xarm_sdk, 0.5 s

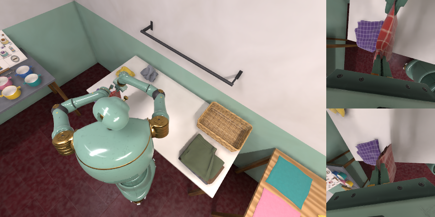R 567 2 197, 21 38 -90, -72 -57 -40, 3. L 492 96 193, 41 11 -90, -72 -56 -40, 3. Base. Camera -300 -138 1288, 49 -16 -86, -21 -98 6
right.set_servo_cartesian([566.9, 2.3, 196.7, -155.9, 8.9, -47.7])
right.set_gripper_position(26)
left.set_servo_cartesian([492.2, 95.6, 193.0, -156.3, -8.8, -56.0])
left.set_gripper_position(24)
base.move(0.0, 0.0, 0.0)

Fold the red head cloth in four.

right.set_servo_cartesian([590.3, 38.7, 195.1, -148.1, 8.1, -46.5])
right.set_gripper_position(37)
left.set_servo_cartesian([515.4, 132.2, 191.1, -148.6, -8.0, -57.2])
left.set_gripper_position(34)
